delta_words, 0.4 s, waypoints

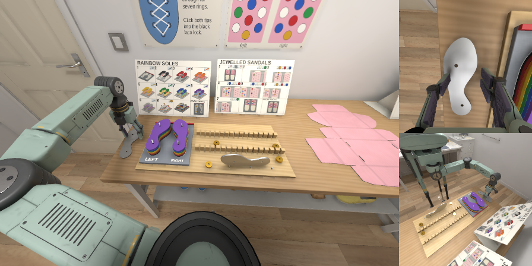R -324 466 457, -1 100 0, 100 1 -1, 64. Base. Head 3 45. Camera 497, 0 71 71, 100 0 0

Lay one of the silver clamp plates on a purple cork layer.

R left 19 up 4 near 47 ccw 5 B500500500
